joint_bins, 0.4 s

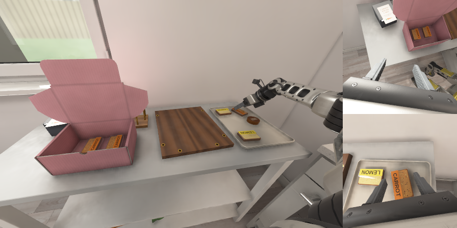R joints 94 79 -102 46 -59 53 -42, 485 -686 899, 62 -1 -78, -2 -100 0, 69. L joints 83 65 -37 91 -82 108 -15, 453 354 1112, 36 -35 -87, -70 -72 0, 70. Torso joints 332. Base. Head -26 32. Camera 120 -39 1227, 76 -37 -53, -44 -90 0

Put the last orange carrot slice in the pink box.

111 123 129 121 144 118 117 158 128 128 128 128 128 128 128 162 128 128 128 128 128 128
